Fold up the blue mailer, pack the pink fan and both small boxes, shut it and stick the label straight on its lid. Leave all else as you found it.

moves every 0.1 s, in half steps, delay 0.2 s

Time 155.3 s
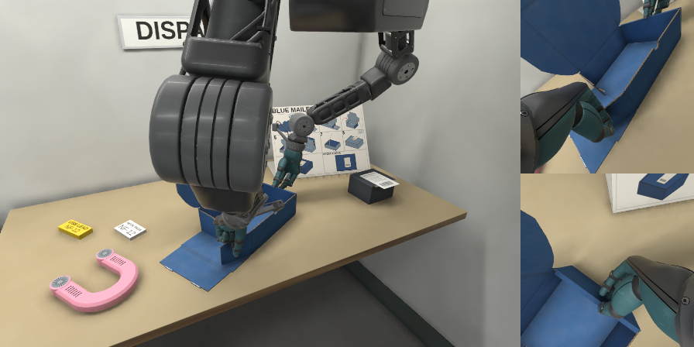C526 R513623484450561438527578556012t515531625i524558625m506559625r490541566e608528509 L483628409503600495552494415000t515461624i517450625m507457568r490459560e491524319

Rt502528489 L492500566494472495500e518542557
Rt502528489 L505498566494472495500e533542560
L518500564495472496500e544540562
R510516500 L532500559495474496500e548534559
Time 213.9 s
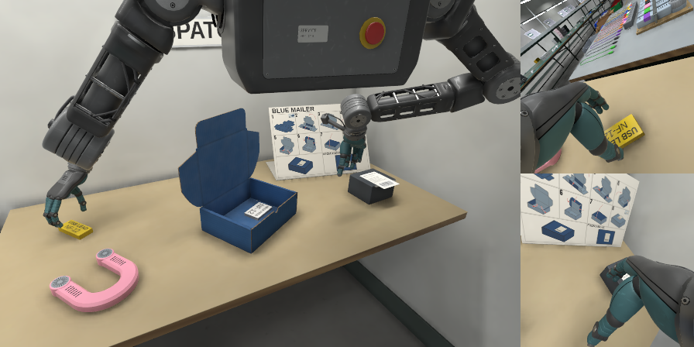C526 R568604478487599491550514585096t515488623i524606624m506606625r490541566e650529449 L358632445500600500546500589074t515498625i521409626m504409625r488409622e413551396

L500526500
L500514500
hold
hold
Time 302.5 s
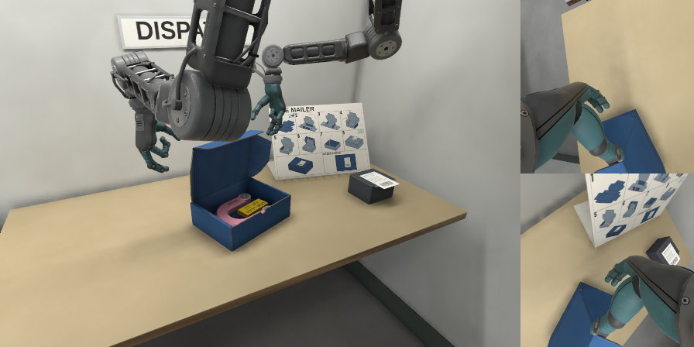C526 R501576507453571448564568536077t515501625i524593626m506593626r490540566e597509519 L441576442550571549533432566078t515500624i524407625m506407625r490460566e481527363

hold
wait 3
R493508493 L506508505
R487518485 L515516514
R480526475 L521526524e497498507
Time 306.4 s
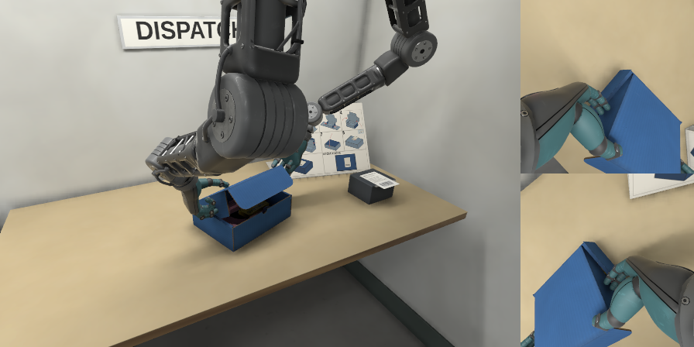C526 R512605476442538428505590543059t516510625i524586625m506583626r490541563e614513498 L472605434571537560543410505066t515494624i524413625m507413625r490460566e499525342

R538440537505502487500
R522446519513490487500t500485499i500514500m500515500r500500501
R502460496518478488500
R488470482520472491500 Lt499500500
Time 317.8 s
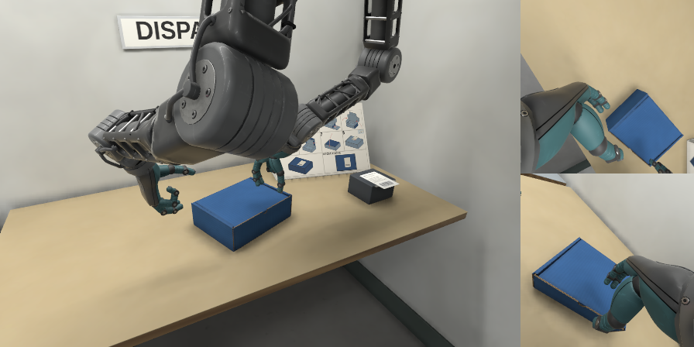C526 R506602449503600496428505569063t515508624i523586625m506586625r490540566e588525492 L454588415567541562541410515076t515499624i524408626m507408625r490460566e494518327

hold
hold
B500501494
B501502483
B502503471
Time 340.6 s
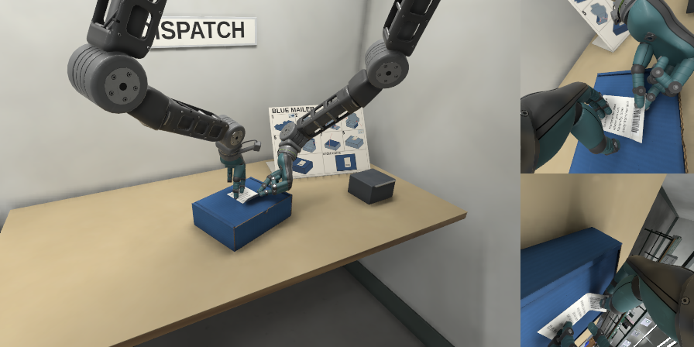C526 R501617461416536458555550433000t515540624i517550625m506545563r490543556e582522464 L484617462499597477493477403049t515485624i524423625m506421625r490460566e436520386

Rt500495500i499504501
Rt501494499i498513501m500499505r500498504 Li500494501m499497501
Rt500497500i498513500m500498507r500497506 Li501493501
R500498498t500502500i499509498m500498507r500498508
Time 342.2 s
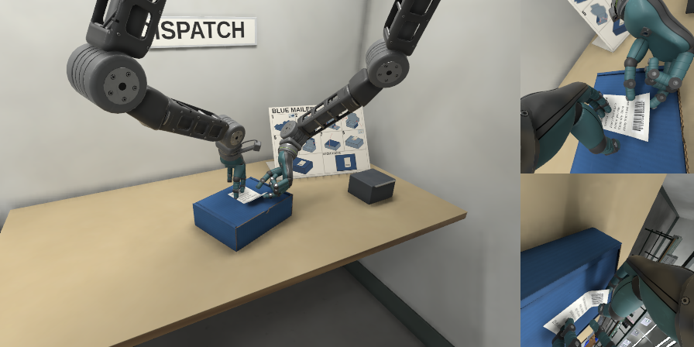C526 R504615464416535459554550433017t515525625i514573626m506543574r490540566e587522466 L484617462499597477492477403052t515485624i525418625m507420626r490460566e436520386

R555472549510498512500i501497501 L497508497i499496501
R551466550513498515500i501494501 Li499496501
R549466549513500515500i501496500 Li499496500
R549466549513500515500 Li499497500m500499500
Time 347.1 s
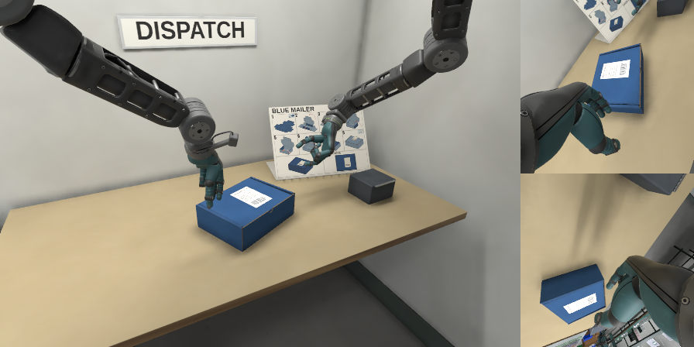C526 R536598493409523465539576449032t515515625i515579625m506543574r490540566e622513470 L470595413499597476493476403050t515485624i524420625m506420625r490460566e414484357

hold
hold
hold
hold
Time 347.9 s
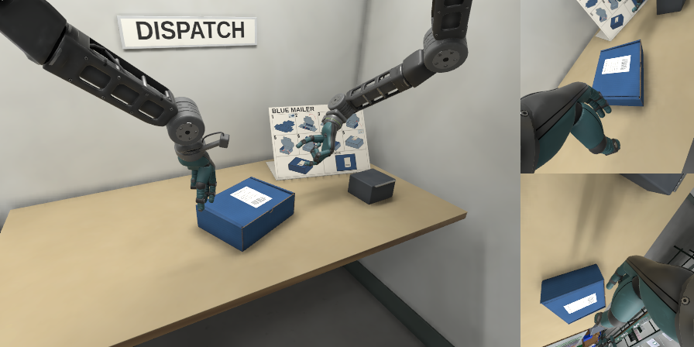C526 R536598493409523465539576449032t515515625i515579625m506543574r490540566e622513470 L468595411499597476494475403050t515485624i524420625m506420625r490460566e413482357

hold
hold
hold
hold
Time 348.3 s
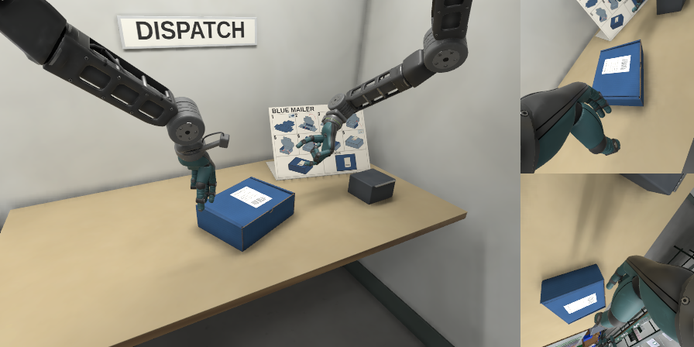C526 R536598493409523465539576449032t515515625i515579625m506543574r490540566e622513470 L468595411498597476494475403050t515485624i524420625m506420625r490460566e413482357

done
